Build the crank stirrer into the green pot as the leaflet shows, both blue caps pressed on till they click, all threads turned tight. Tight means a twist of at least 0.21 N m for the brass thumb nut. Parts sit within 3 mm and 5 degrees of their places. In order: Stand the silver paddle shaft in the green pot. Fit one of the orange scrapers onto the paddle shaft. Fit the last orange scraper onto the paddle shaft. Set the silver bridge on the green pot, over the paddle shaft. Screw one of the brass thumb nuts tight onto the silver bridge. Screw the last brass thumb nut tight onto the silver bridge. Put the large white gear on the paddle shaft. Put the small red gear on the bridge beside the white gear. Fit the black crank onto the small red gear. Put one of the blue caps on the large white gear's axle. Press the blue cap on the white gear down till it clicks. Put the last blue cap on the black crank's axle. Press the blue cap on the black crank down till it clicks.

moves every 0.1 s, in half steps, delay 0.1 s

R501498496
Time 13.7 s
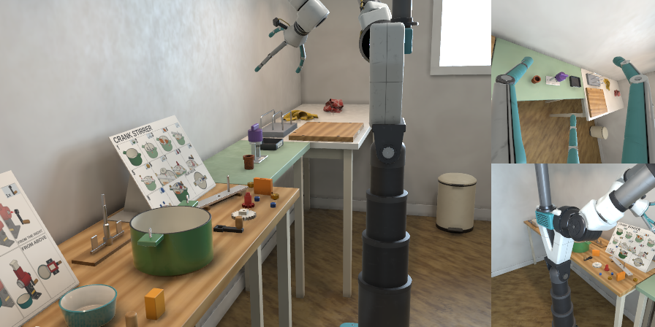C514 R526522737461550577573465559175t500404700i583548700m417548700e600446745

B500503500
B501510500
B503519500
B505529500
B506539500
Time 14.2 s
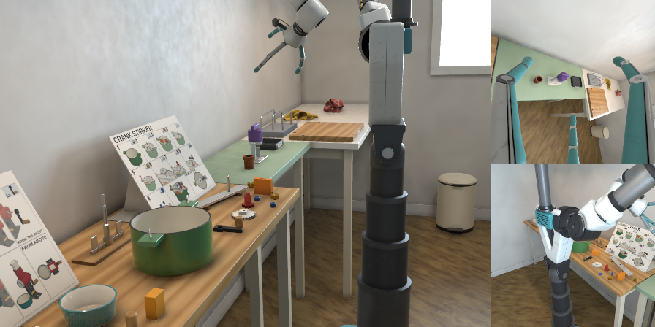C514 R524522734461550577573466559175t500404700i583548700m417548700e598445741

B507547500
B508553500
B509559500
B510563501
R503498499 B510566501
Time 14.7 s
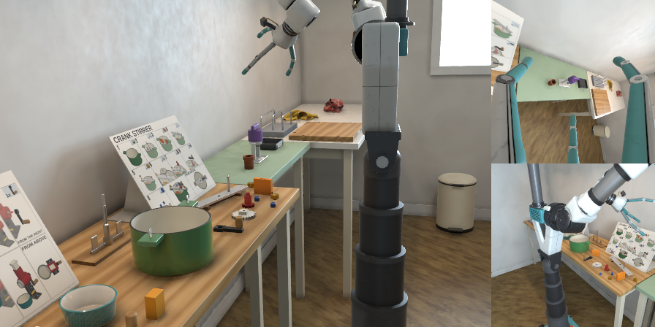C514 R514522709461550577572465559175t500404700i583548700m417548700e587444715

B510567500
B510568500
B510567500
B510565500
B510561500
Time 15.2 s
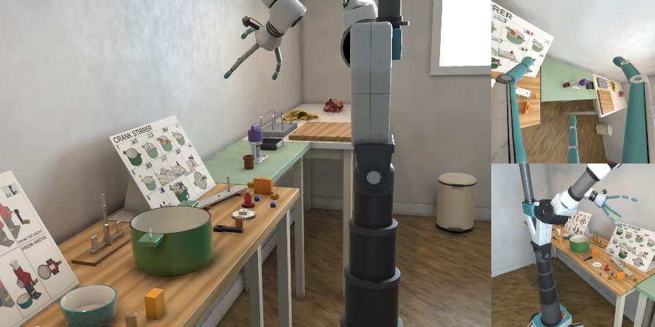C514 R500522675461550577572465559175t500404700i583548700m417548700e574445682

B509556501
B507549501
B506542500
B505534500
B504525500
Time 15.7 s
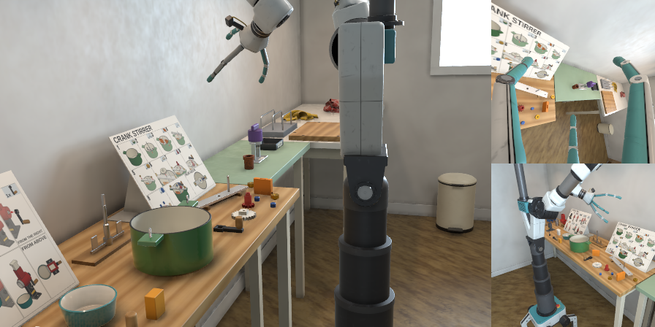C514 R488522646461550577572465559175t500404700i583548700m417548700e565447657

B502515500
hold
hold
hold
hold
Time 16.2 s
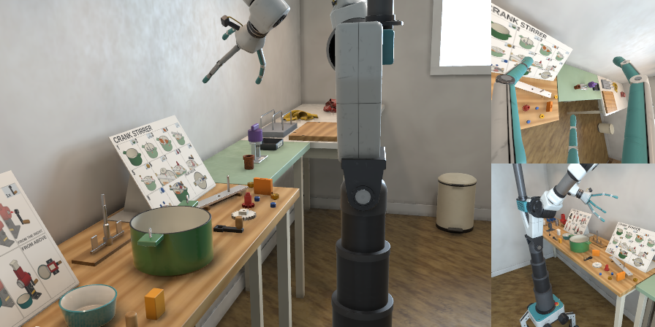C514 R487522641461550577572465559175t500404700i583548700m417548700e562447650

hold
hold
hold
hold
hold
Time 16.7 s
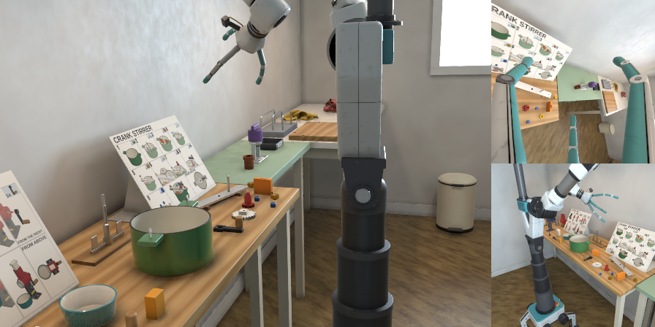C514 R487522641461550577572465559175t500404700i583548700m417548700e561446649

hold
hold
hold
R503498499
R505500504497502501500
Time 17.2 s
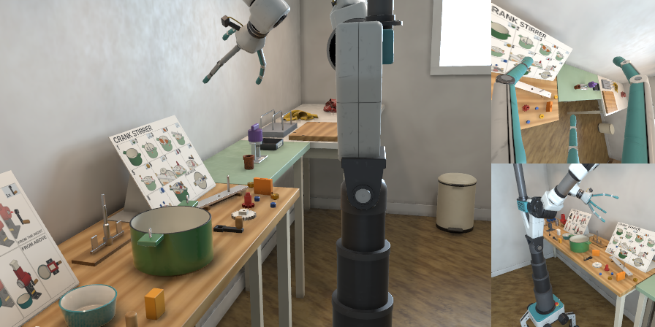C514 R487522641461550577572465559175t500404700i583548700m417548700e561446649

R506502513495506502500e528516517
R510504521492508505500e540520519
R511506528489510507500e547524522
R514510533486510508500e556532527
R514514537484512509500e563540532
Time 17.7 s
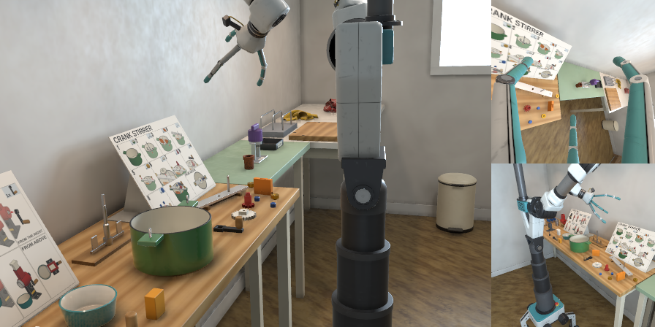C514 R488523645463553576576470558175t500404700i583548700m417548700e565448651

R515520542481512510500e569548534
R515528542477514511500e572558537
R513534541474514512500e575568540
R510542538471512515500e575578540
R503548533469510516500e573588539
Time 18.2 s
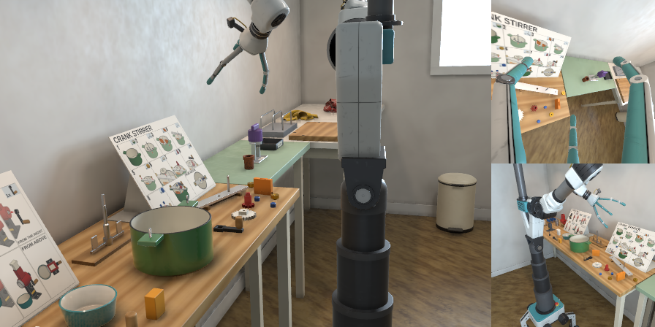C514 R491529654465561571582484554175t500404700i583548700m417548700e578456657

R497556525467508515500e566598541
R490564516462506516500e558610540
R479570505462504516500e546618542
R467576490460500517500e535622538
R456578473460494517500e520622533
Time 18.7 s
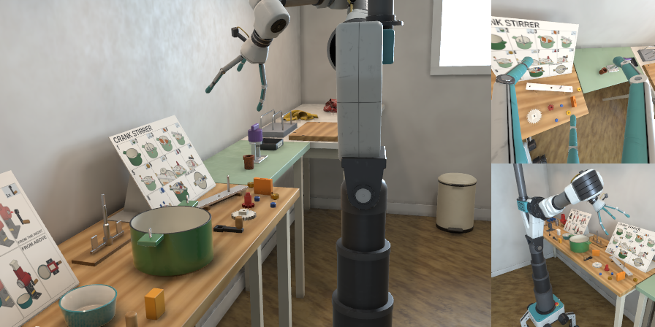C514 R489542658461572557586506551175t500404700i583548700m417548700e589473664

R443576458462490518500e508618531
R432574441462486518500e489616526
R423570425464482517500e473604522
R413564411464478517500e459590519
R410558397467476515500
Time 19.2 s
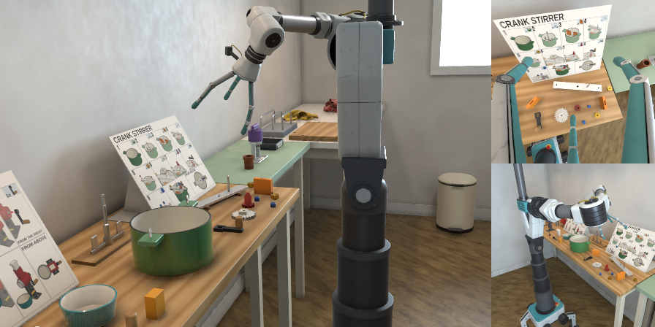C514 R476558648448579533579530553175t500404700i583548700m417548700e589499671

R409550388471472515500
R412542379474470514500e430564506
R416534374478468513500e428542506
R420524369483468513500e418524502
R427520369487466512500e419516500
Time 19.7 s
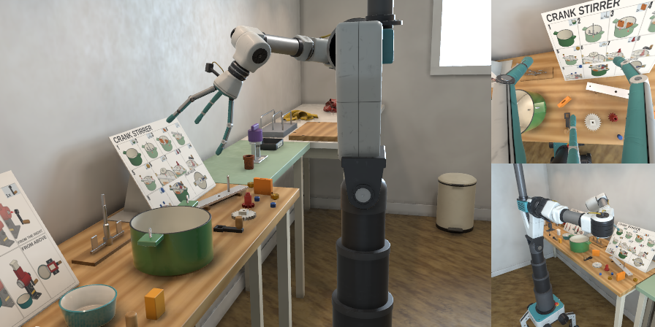C514 R458567624437577507565547559175t500404700i583548700m417548700e574516673

R435516370490466511500e415508494
R445514378492466510500e419502489
R455510385495468507500e424494492
R462508395498470506500e428492488
R469506405500472506500e435482487
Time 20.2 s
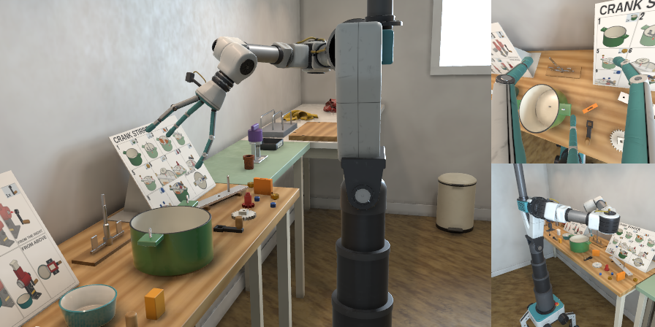C514 R445570602433573490549555568175t500404700i583548700m417548700e555519673

R473506416502476507500e443484488
R479504429504478506500e451482488
R486504439505482504500e457482489
R490504452503484503500e469478491
R493504461503488503500e479484494
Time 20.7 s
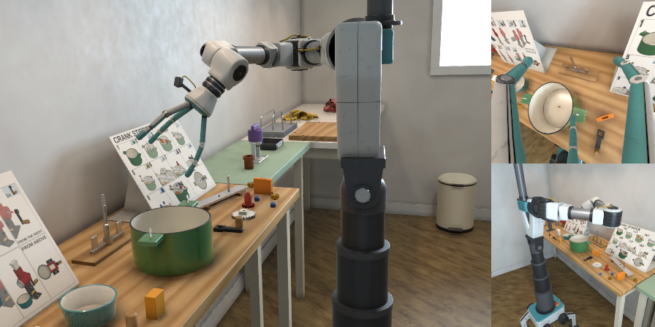C514 R439572584433571479534555576175t500404700i583548700m417548700e542516670

R495502473e488490498
R498500482502494501500e494490498
R500498489e499494497
hold
hold
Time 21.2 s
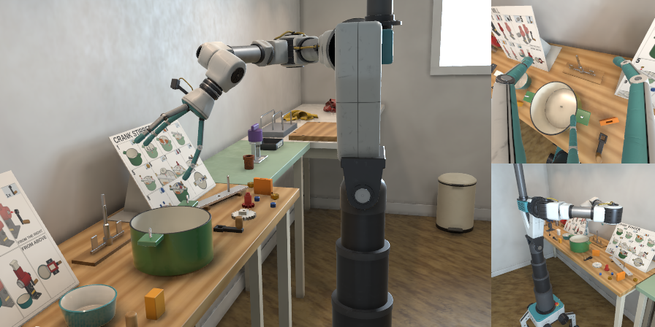C514 R438572580433571476530554579175t500404700i583548700m417548700e537513669

hold
hold
hold
R502498494
R503496492
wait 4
R489504494501502492500t500505500i496498500m504498500
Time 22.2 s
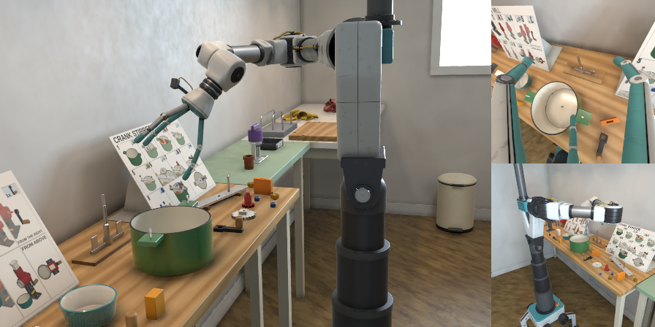C514 R438572579434571476530554579175t500404700i583548700m417548700e537513668

R473510492502506484500t500510500i491495500m509495500
R449520488502510471500t500512500i490494500m510494500
R430528483504514461500t500511500i491494500m509494500
R418534481506516455500t500511500i491495500m509495500
R412536479507518451500t500511500i490495500m510495500
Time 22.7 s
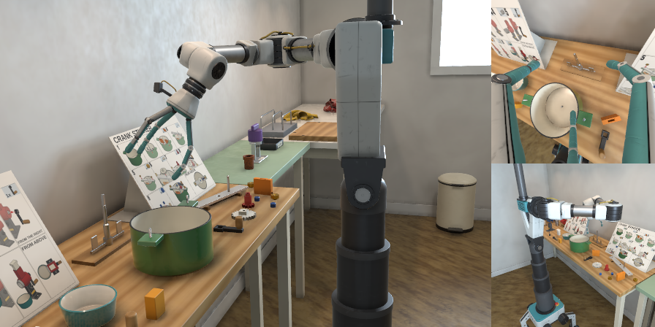C514 R431576578444581480542548577149t500420700i570540700m430540700e526512664

R410538478510518450500t500511500i490495500m510495500
R410538478510520448500t500511500i491494500m509494500
R410540478512520449500t500511500i491494500m509494500
R409540480512522451500t500511500i490494500m510494500
R414538479512520455500t500511500i490495500m510495500
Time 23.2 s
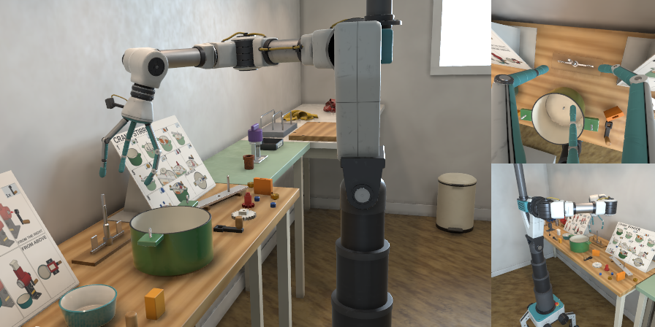C514 R414586576474596491565524572112t500438700i555531700m445531700e500512646

R421536482513520460500t500511500i490495500m510495500
R437528486512516468500t500511500i490494500m510494500
R455520490511512476500t500512500i490494500m510494500
R475510493t500512500i490494500m510494500
R489504496504504495500t500512500i489494500m511494500
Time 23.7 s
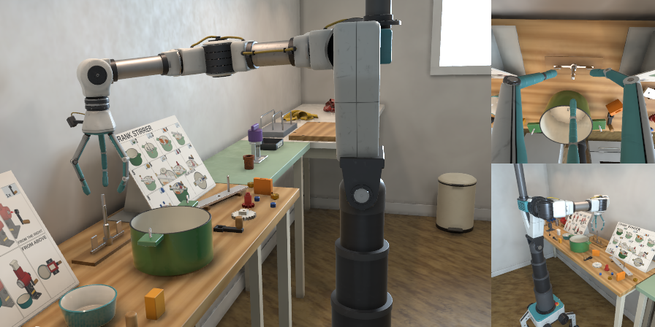C514 R402592574499600499576501565075t500458700i539522700m461522700e482514620

Rt500512500i489494500m511494500
R500498500t500512500i489494500m511494500
Rt500506500i495497500m505497500
Rt500504500i495497500m505497500
Rt500505498i494496498m506496498
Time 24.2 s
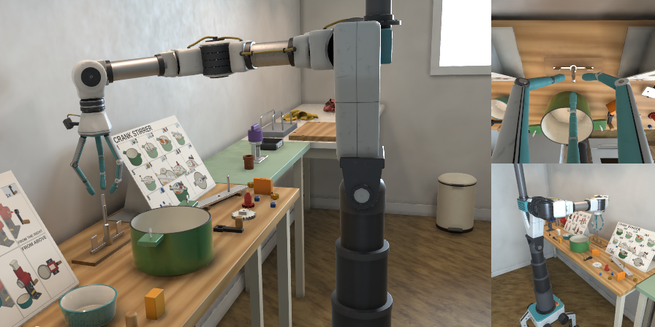C514 R401593574500600500576500565042t500474700i524514700m476514700e480514616

Rt500513496i484491495m516491495
Rt500499500i499500500m501500500
Rt500495502
Ri508504503m492504503
hold
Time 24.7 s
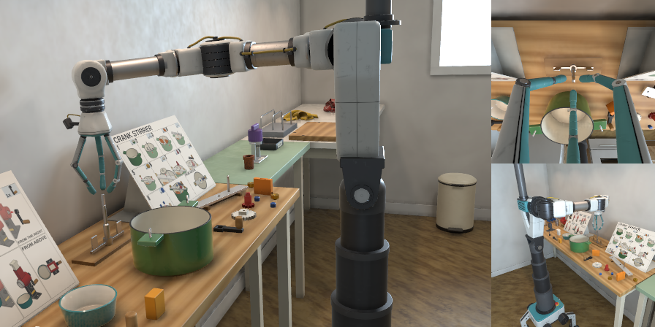C514 R401593574500600500576500565033t500476699i519512699m481512699e480514616

R503502499
R503520499
R501544498
R501574498
R501596498
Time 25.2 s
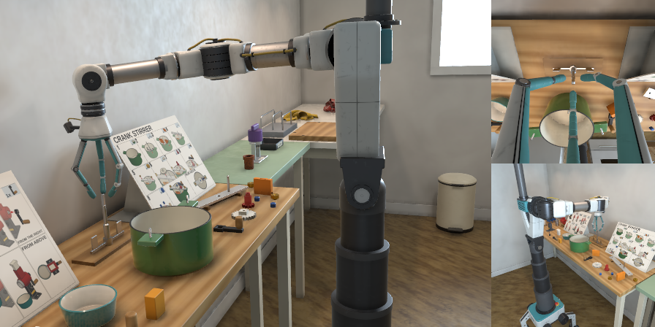C514 R401597574500600500576500565036t500476700i521512700m479512700e480515616

R501606498
R503602497
R503584497
R503562497
R503538499
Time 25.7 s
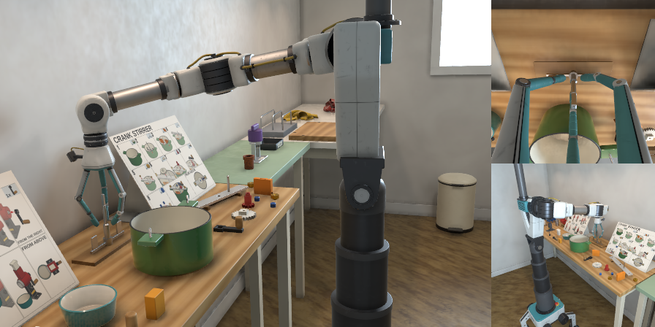C514 R401616574500600500576500565036t500476700i521512700m479512700e480525613

hold
hold
hold
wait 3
Rt500505500i495497500m505497500
hold
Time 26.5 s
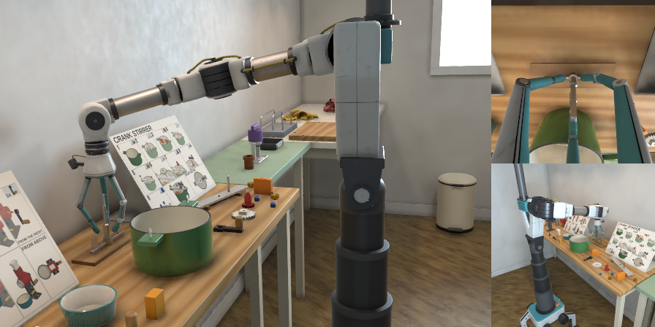C514 R401620574500600500576500565036t500476700i521512700m479512700e480528612

Rt500505500i495497500m505497500
Rt500505500i495497500m505497500
Rt500505500i495497500m505497500
Rt500505500i495497500m505497500
Rt500505500i495497500m505497500
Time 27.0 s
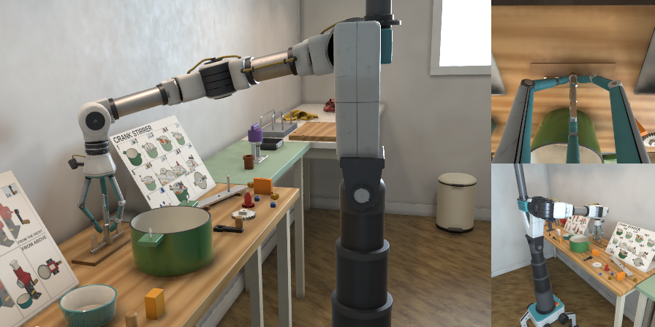C514 R401620574500600500576500565017t500485700i513507700m487507700e480528612

Rt500505500i499500500m501500500
Rt500504499i494497498m506497498
Rt500510496i486492494m515492494
Rt500516493i477487489m523487489
Rt500517493i476486489m524486489
hold
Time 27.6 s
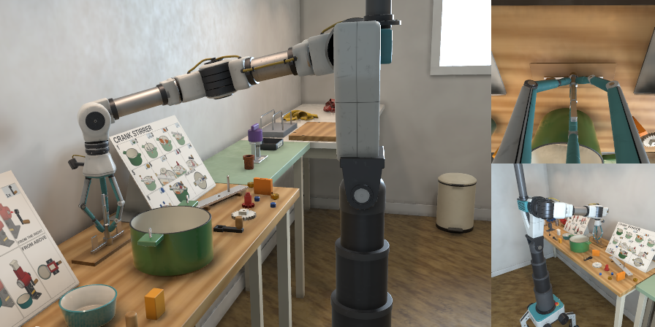C514 R401620574500600500576500565011t500489699i510506700m490506700e480528612

Rt500515494
R501484496
R501464496
R508434495500498500500
R521404489
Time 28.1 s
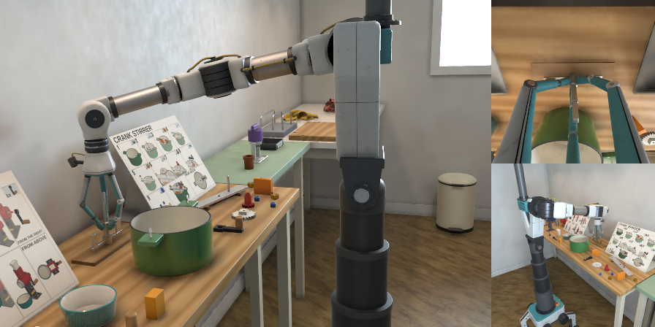C514 R401617574500600500576500565010t500489699i510506700m490506700e480527612

R542388479500496500500
R570388466501494498500
R591400455501494498500e519446552
R607412447501492498500e519450547
R617424443501492498500i476488489m524487489
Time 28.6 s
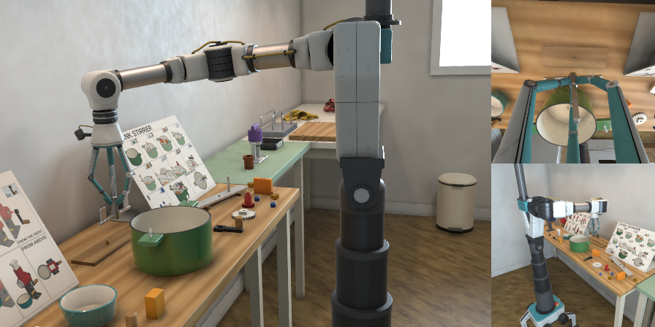C514 R412598569500600501574500567010t500489699i510506700m490506700e482517621

R624434441501490496500
R627454438501490496500
R630482437501490496500
R619520441501492496500
R601562450501494496500
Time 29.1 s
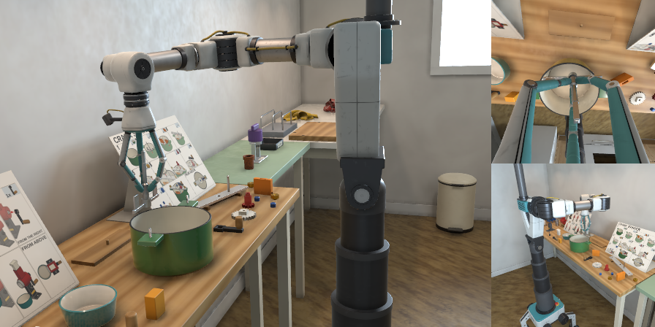C514 R435589557500600501570499572010t500489699i510506700m490506700e486511628

R576594462501494498500
R550610474
R531604484
R516582491
R508556495
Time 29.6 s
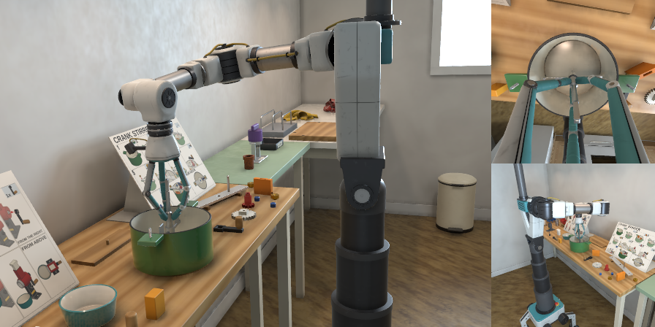C514 R448607551501600502567498574010t500489699i510506700m490506700e486519628

hold
R503512497
hold
hold
hold
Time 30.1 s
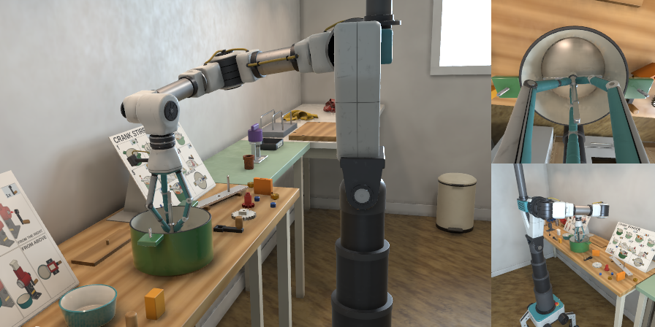C514 R448613550501600502567498574010t500489699i510506700m490506700e487523627

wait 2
R501498498501502498500
R500504500501508496500i475488489m525488489
R502508501503508497500
R503510499
R503512499
R501512496500502500500
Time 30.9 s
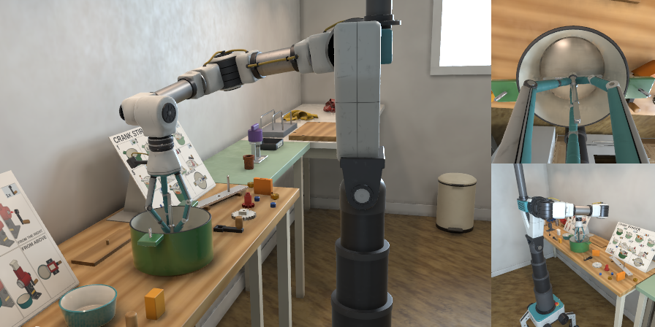C514 R448614551503600503570496571010t500490698i510506700m490506700e486524626

R501514498
R501514496
R503514499
R503512497
R503512499
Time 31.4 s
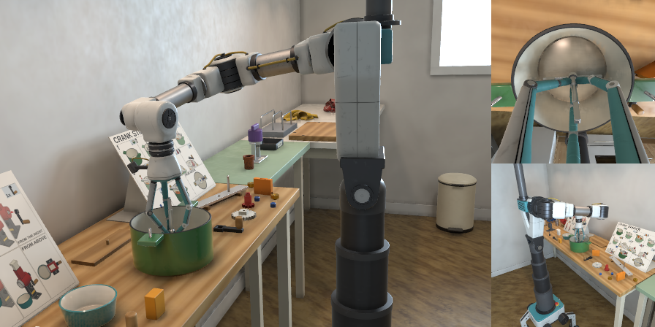C514 R448617551503600502570496571010t500490698i510506700m490506700e486526626

R501512498
R501512496
R501512496
R501510496t500514495i475489488
hold
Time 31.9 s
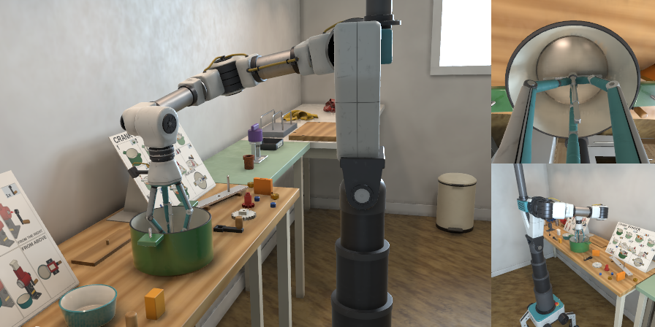C514 R448620551503600502570496571010t500490698i510506700m490506700e486527625

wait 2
Rt500508498i486494495m514493495
R503498499t500501500i499499500m501499500
R503494499t500499500i501500500m499500500
R503488499t500499500i501501500m499501500
R501468498t500498499i501501499m499501499
R501442498t500498499i502501499m498501499e497466508
